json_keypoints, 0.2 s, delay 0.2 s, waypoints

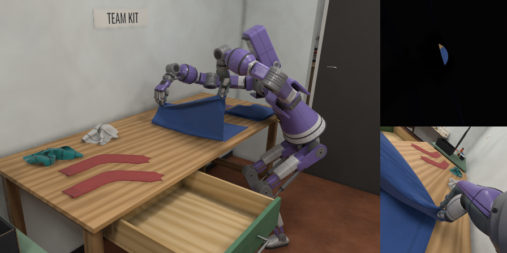R 718 -162 931, 6 6 -100, 73 68 9, 1, tips 16 32 124, 22 48 125, 2 47 125, -13 47 122. L 452 154 1050, 28 26 -92, 58 72 38, 0, tips 15 -43 124, 20 -56 126, 4 -54 124, -13 -50 122. Base. Camera 985 1718 1491, -21 -91 -35, -98 22 3
{"right": {"points": [710.0, -168.6, 1050.3, 710.1, -168.6, 929.9, 725.3, -154.6, 931.7], "thumb": [16.3, 31.6, 124.5], "index": [21.5, 48.0, 124.9], "middle": [2.3, 46.7, 125.2], "ring": [-12.6, 47.0, 121.7]}, "left": {"points": [418.8, 123.3, 1161.3, 458.2, 161.5, 1054.1, 446.6, 147.0, 1046.5], "thumb": [14.9, -42.7, 124.1], "index": [20.3, -56.4, 126.2], "middle": [4.1, -54.1, 124.3], "ring": [-12.7, -50.2, 121.6]}, "base": [0.0, 0.0, 0.000]}

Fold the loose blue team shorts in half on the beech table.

{"right": {"points": [706.7, -172.6, 1048.1, 708.5, -171.3, 927.7, 723.1, -157.8, 929.8], "thumb": [19.3, 67.5, 108.3], "index": [17.9, 27.7, 113.9], "middle": [5.0, 38.3, 119.5], "ring": [-12.6, 47.0, 121.6]}, "left": {"points": [411.5, 117.6, 1157.1, 450.9, 155.8, 1050.0, 439.4, 141.3, 1042.4], "thumb": [19.2, -74.8, 107.4], "index": [19.6, -34.3, 116.1], "middle": [5.0, -46.2, 120.9], "ring": [-12.6, -50.5, 121.3]}, "base": [1.0, 0.3, -0.001]}
